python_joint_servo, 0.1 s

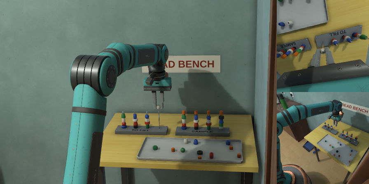R joints 29 19 82 0 79 -11, 745 -382 120, 0 0 -100, 31 95 0, 17. Camera -1025 -99 757, 95 -11 -30, -13 -99 -5
arm.servo_j([0.509, 0.326, 1.439, 0.001, 1.372, -0.191])
arm.gripper.move(0.017)

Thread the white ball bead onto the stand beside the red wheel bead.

arm.servo_j([0.508, 0.329, 1.449, 0.001, 1.359, -0.191])
arm.gripper.move(0.013)
